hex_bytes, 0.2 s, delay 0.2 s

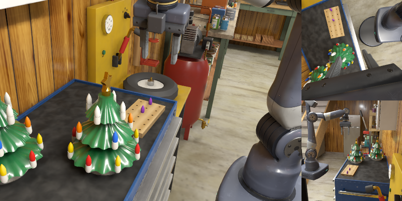R 39 213 640, 6 97 23, 95 1 -30, 59. Base. Camera 529, 4 46 89, 100 -9 0

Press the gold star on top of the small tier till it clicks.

done
